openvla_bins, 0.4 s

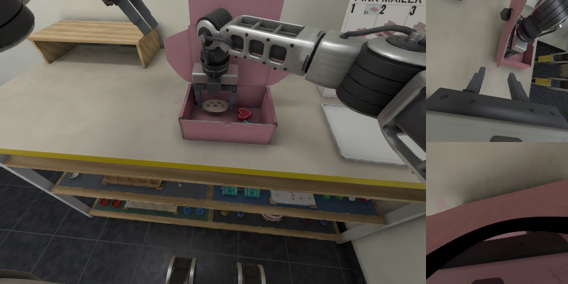R 7 -115 526, 1 53 85, 100 7 -6, 84. L -159 -288 430, 57 60 56, -6 71 -70, 50. Base. Head 5 50. Camera 368, 0 -64 -77

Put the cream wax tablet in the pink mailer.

127 137 140 128 128 128 190 128 128 128 128 128 128 116 128 128 128 128 128
